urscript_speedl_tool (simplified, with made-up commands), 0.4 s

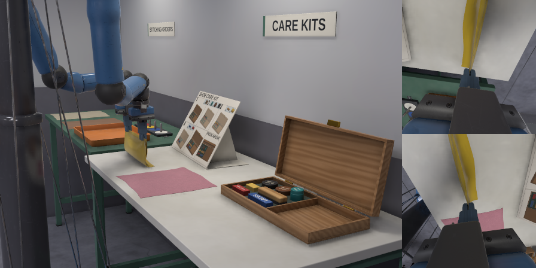R -237 405 1900, 4 100 2, 91 -4 42, 2. L -324 406 2082, 3 100 2, -91 3 -42, 2. Base. Camera 525, 0 20 98, 100 0 0

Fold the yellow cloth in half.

right: speedl(in_tool([0.002, -0.101, 0.091, -0.13, 0.00, 0.00]), a=5)
right: rq_move(245)
left: speedl(in_tool([0.000, 0.099, 0.092, 0.10, -0.01, 0.00]), a=5)
left: rq_move(245)
set_base([0.000, 0.000, 0.000])
